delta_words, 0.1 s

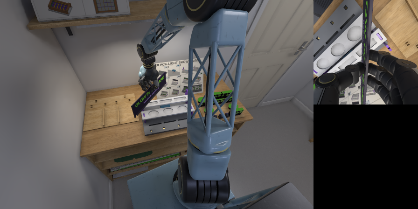R -41 648 683, 2 100 5, -85 -1 53, 0, tips 0 -12 175, 30 9 177, 0 10 178, -30 10 177. Base. Camera 1780, 0 77 64, 100 0 0

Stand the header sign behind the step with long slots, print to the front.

R right 18 up 1 away 6 tipaway 1 cw 9t500532479i500482491m500482491r500482491 B500500500
